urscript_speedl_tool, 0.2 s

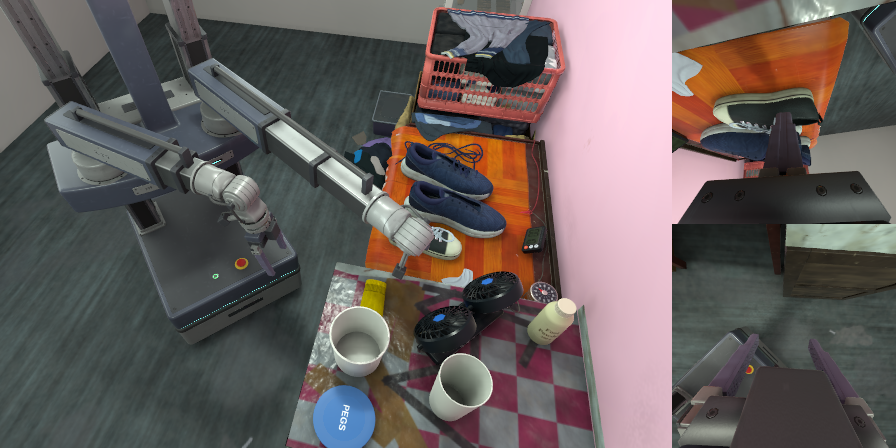R -159 880 561, 20 98 -6, -27 0 -96, 74. L 184 841 594, 15 81 56, -95 -4 31, 0. Camera 912, -1 80 61, 100 1 0

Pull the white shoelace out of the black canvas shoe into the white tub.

speedl(in_tool([0.000, 0.000, 0.000, 0.00, 0.00, 0.00]), a=5) # right
rq_move(19) # right
speedl(in_tool([0.013, -0.037, 0.017, -0.03, 0.15, -0.22]), a=5) # left
rq_move(255) # left
